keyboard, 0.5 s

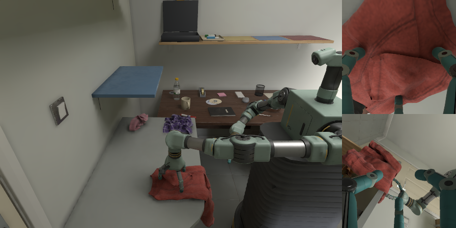R 323 753 862, -39 17 -90, -4 -99 -17, 67, tips 0 -41 147, 36 20 147, -36 21 147. L 7 747 700, 0 100 0, -99 0 13, 133, tips 0 73 147, 63 -38 147, -66 -39 146. Base. Camera 1543, -1 48 88, 100 2 0

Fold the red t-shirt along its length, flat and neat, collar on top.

L> x23 thumb 0 -6 1 index -7 4 2 middle 7 3 1 B 22 0 0.0
